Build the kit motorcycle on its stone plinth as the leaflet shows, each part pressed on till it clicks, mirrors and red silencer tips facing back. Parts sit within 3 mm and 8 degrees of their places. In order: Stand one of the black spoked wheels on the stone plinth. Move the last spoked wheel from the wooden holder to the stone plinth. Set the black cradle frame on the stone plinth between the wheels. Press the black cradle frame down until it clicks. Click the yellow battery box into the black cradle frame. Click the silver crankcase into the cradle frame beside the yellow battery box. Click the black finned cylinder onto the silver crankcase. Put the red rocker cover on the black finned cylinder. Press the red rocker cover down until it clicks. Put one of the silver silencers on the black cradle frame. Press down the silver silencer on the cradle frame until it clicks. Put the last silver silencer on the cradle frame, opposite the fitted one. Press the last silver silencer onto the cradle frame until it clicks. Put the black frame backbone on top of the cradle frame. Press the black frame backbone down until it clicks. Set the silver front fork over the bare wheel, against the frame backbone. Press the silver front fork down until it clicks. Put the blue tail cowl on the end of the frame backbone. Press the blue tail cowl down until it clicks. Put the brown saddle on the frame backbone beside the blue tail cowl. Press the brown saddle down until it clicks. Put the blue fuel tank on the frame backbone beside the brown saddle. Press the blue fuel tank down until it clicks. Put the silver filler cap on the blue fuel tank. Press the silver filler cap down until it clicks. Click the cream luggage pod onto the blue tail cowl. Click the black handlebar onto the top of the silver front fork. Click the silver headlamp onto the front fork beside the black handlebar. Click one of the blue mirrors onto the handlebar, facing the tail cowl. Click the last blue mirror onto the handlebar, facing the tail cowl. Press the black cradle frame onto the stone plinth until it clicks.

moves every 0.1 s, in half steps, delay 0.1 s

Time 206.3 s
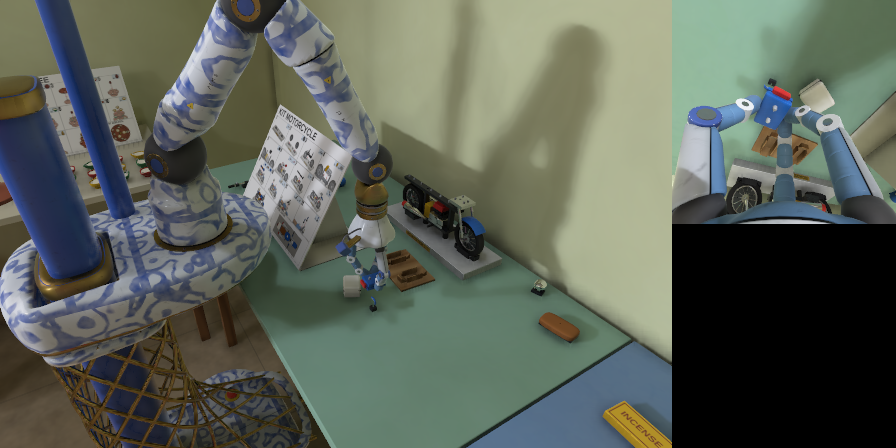C532 R515643439501600499475501597018t500464647i506504645m494505646e470514434

R567466611500556500500
R564466612500556500500
R564466612501558498500
R559466614501558498500
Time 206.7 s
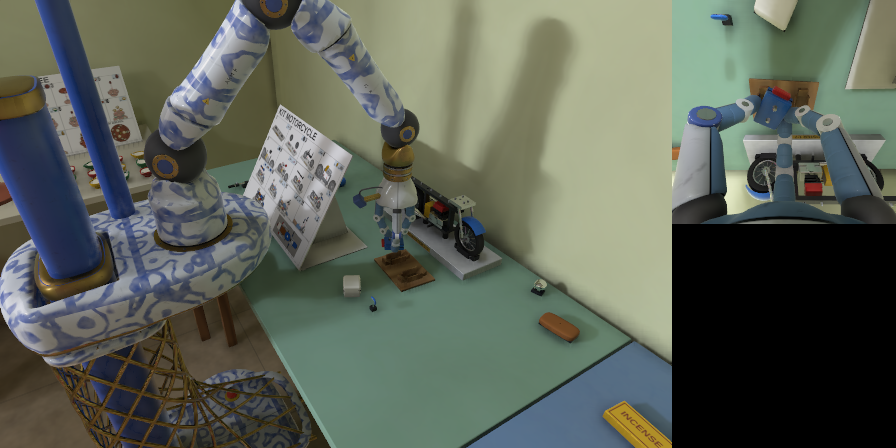C532 R529636463500600499516501599018t500463647i506504645m494505646e474517449

R554464616501558498500
R546464619499556497500t500515495i489492493m511490492
R543466620499556497500
R537466623501558498500
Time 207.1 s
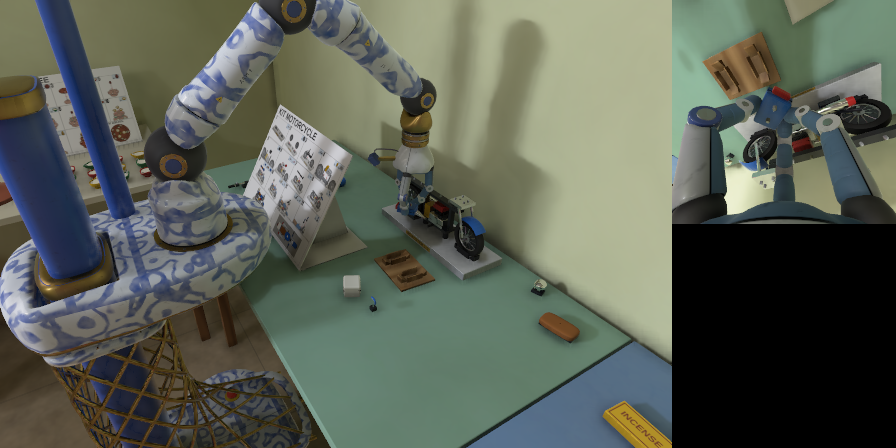C532 R539629484500600498550502586018t500463647i506504645m494505646e477521460

R533468622501558498500
R529478613499552497500
R524490600499546497500
R518506575501534498500
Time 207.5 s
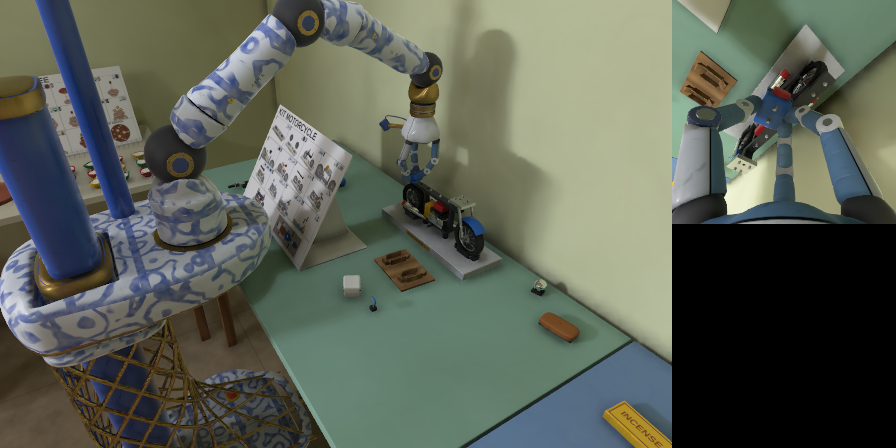C532 R546623512499600497583502556018t500464646i506504645m494505646e480533479

R511518547501522498500
R505522522501510498500
R503518508
R500512500
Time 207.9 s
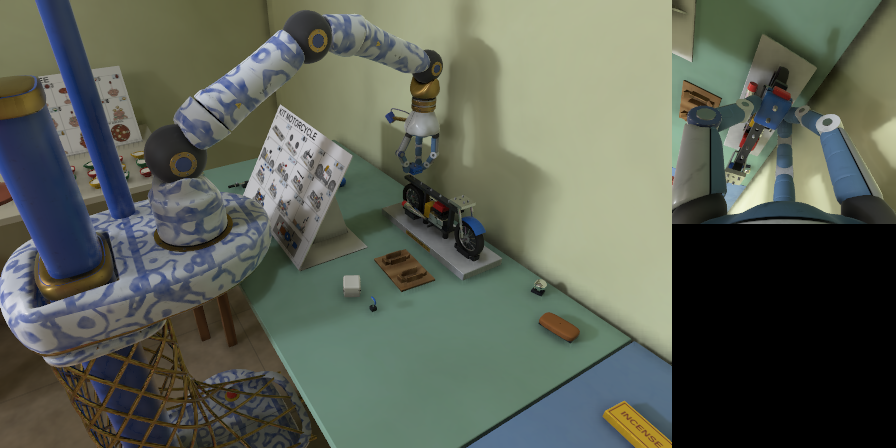C532 R548625521499600497590502544018t500464646i506504645m494505646e482538483

hold
hold
hold
R499500497
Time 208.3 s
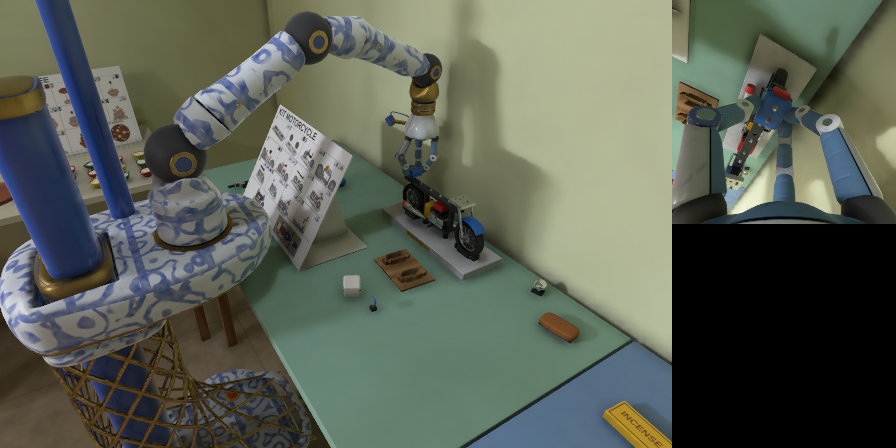C532 R548627521500600498590501544018t500464646i506504645m494505646e482538483

R497502496
R497504496
R498506499
R498504499
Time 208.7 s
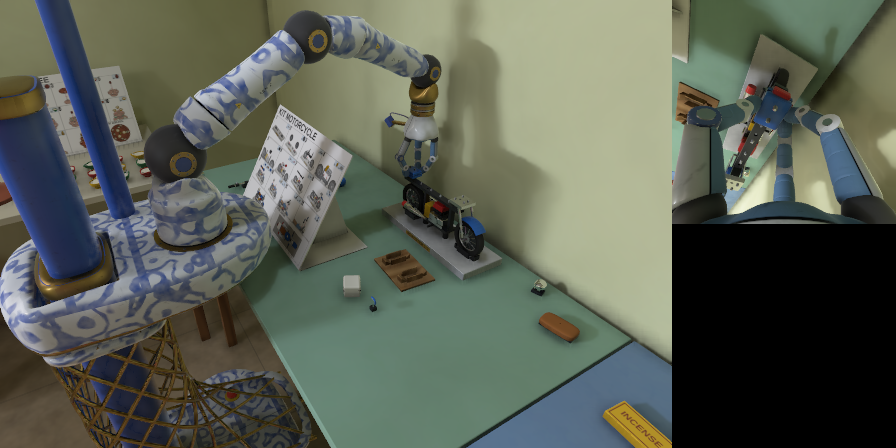C532 R548628521500600498590501544018t500464646i506504645m494505646e482538483

hold
hold
hold
R500502500
R500504500
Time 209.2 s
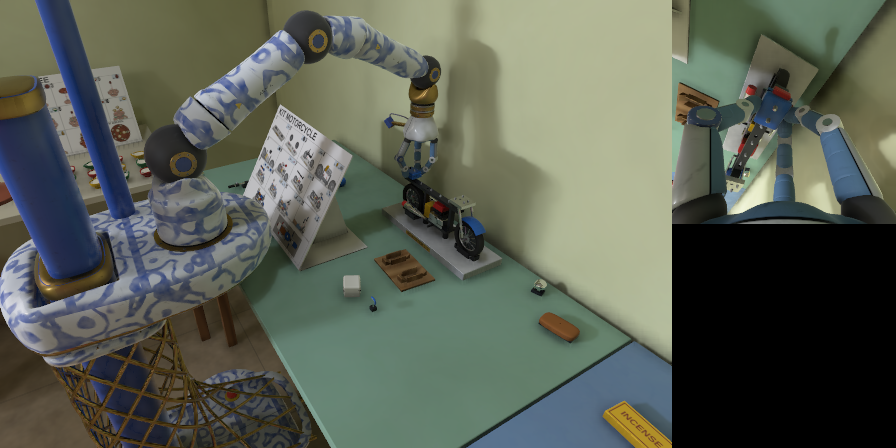C532 R547628521500600498590501544018t500464646i506504645m494505646e482538483

R500506500
R500506500t500516495i490492493m510489492
R500506500
R500506500
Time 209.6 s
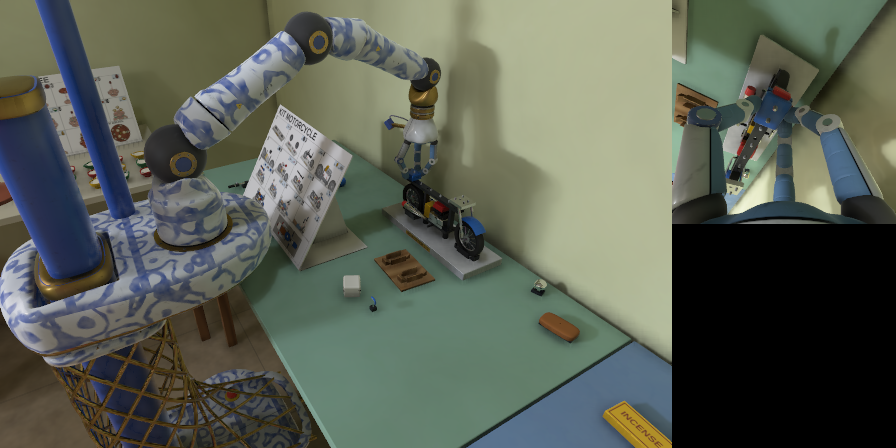C532 R547629521500600498590501544018t500464646i506504645m494505646e482539483

hold
hold
hold
R500502500t500508498i495496497m505494497
Rt500501500i499500500m501500500
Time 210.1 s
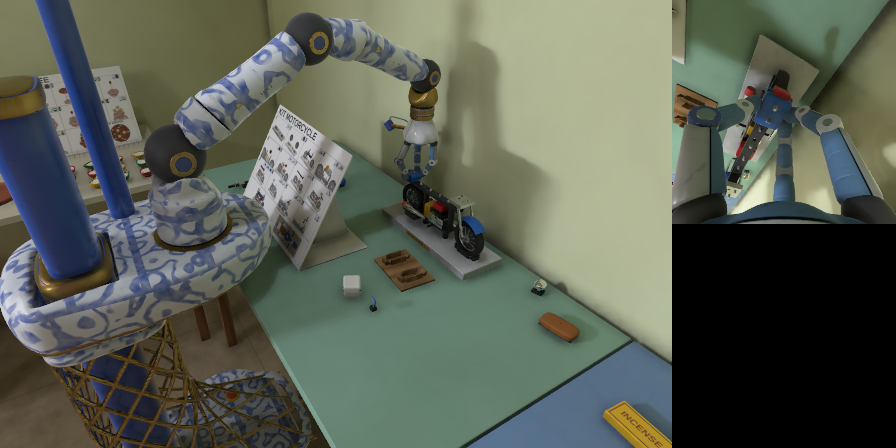C532 R547630521500600498590501544018t500464646i506504645m494505646e482539483

Rt500499500i501500500m499500500
R501500498t500499500i501501500m499501500
R501498498t500498499i502501499m498501499
R500496500t500498500i503501500m497501500
R500490500t500491500i512506500m487506500
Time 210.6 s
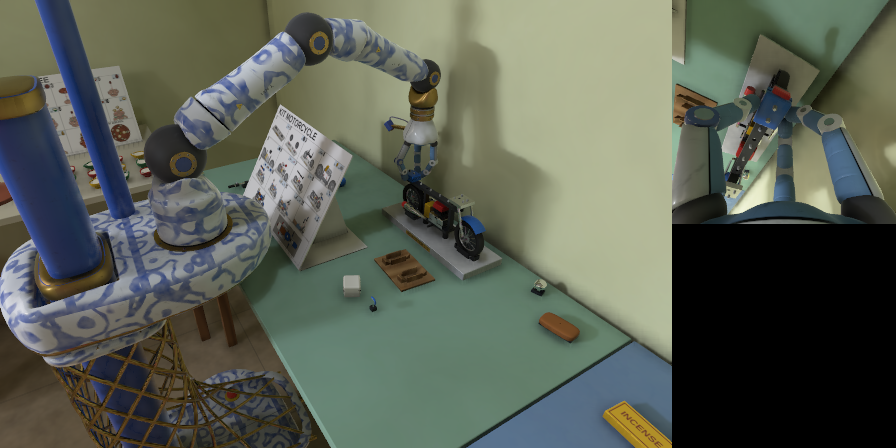C532 R547630521500600498590501544023t500461646i508506646m493506646e482539483

R500482500t500487500i522512501m477512500
R500472500t500483500i528515501m472515500
R498466499t500489500
R498474499499500502500t500496500i513507500
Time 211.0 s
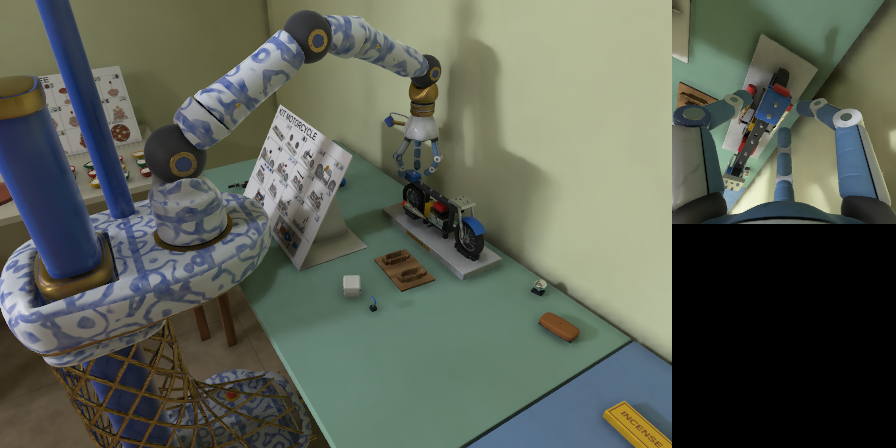C532 R547626521500600498590501544067t500446646i530518647m470518646e481537482

Rt500502500
Rt500504500m498501500
Rt500504500
Rt500504500
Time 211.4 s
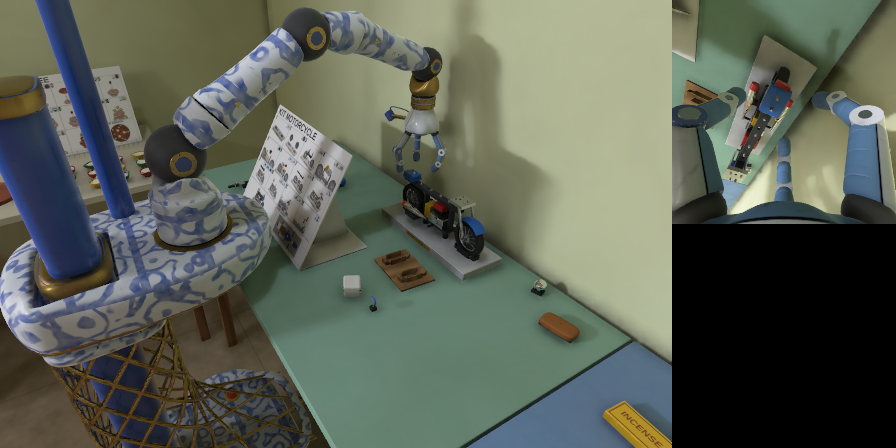C532 R547623521499600497590502544079t500447646i539522647m462522646e481537482

Rt500502500i499499500m501499500
Rt500506500i494496500m506496500
R498500499t500511500i490494500m510494500
R496500498503498499500t500512500i490494500m510494500
R496500498t500512500i489494500m510494500
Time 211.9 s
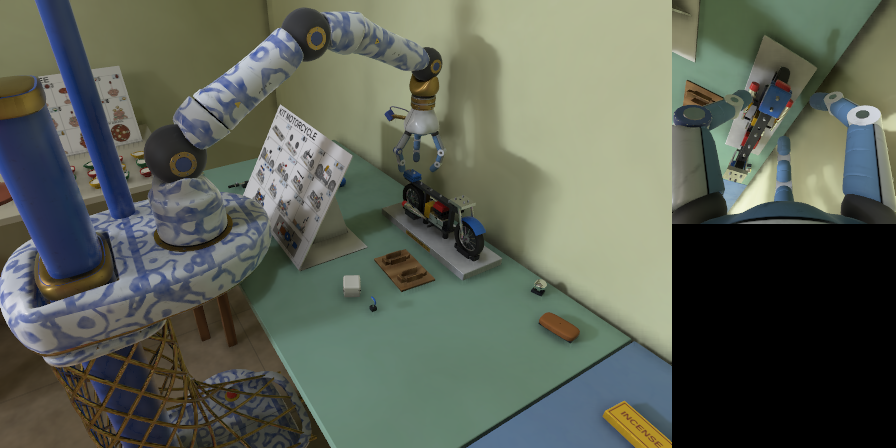C532 R547624521499600497590502544067t500453646i534519647m466520646e481537482

R496500498t500512500i489494500m510494500
R496500498t500512500i489494500m510494500
R496500498t500512500i489494500m510494500
R496500498503498499500t500512500i491495500m510494500
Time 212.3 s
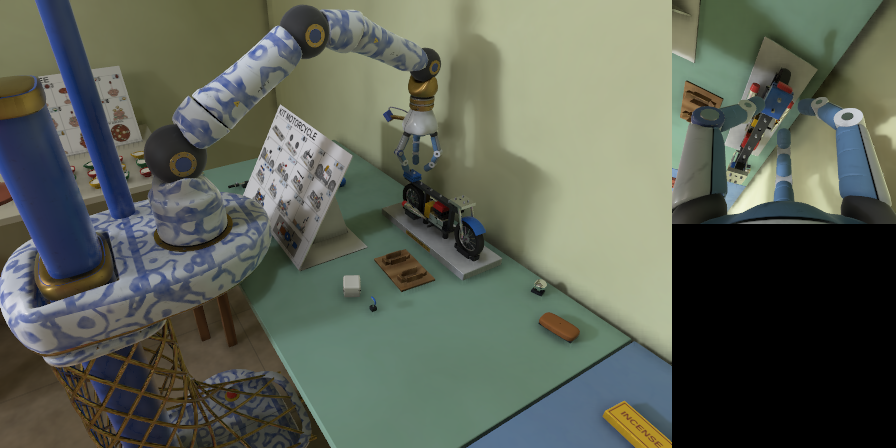C532 R546624520500600498589501545035t500470647i520512647m479512646e481535481

R496500498t500512500i495497500m504498500
Rt500510500i496498500m504498500
R496500498t500505498i491495496m508496497
R496500498502498501500t500501500i499499500m501500500
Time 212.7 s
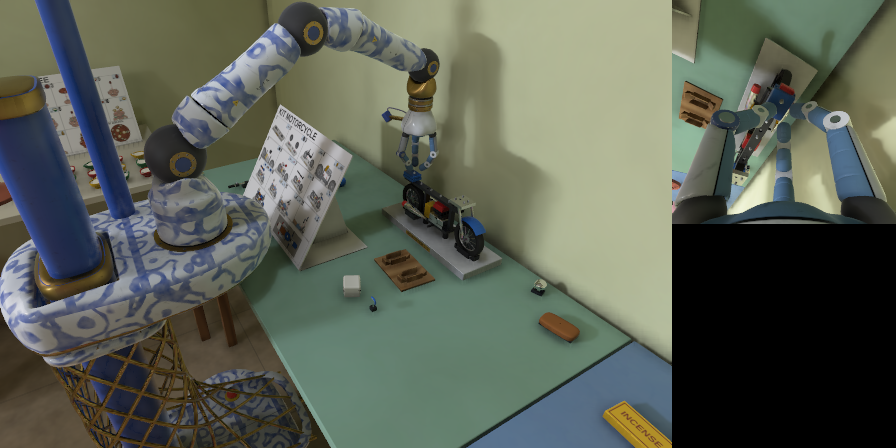C532 R546624520500600500589500546017t500483647i514508647m485508647e480534481

R496500498t500505498i494497497m505497497
R497500496t500513494i486492491m513492491
R496500498501500498500t500501501i502501501m499500501
R496500498
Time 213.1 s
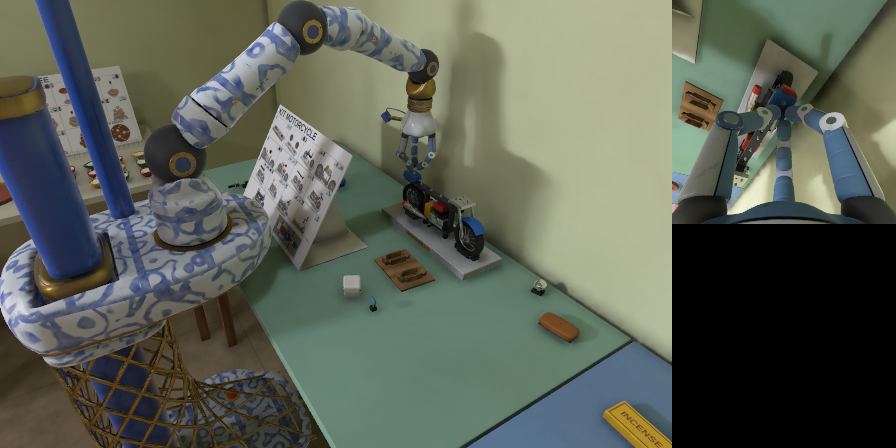C532 R545624520500600501589500547000t500491643i505503643m493503642e480533480

Rt500495503m495504504
R500500500502498501500
hold
R500500500500500500500
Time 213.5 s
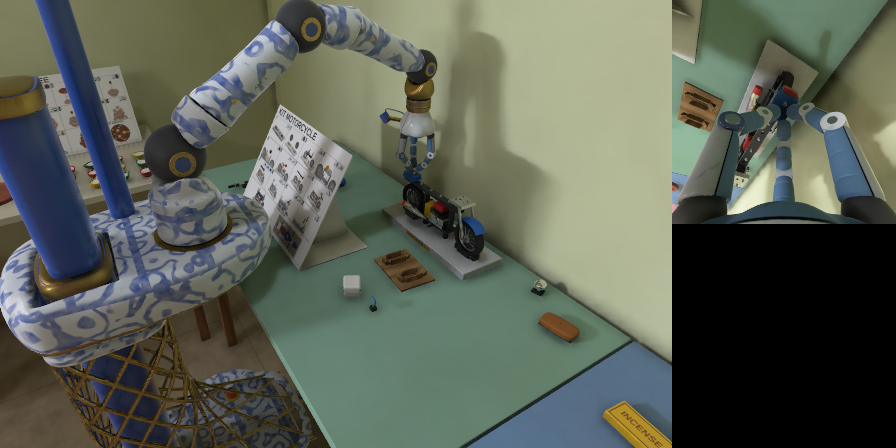C532 R545624520500600501588499547011t500486647i511506646m488507646e479532480

Ri501501500
hold
hold
R500502500
R500508500499498502500
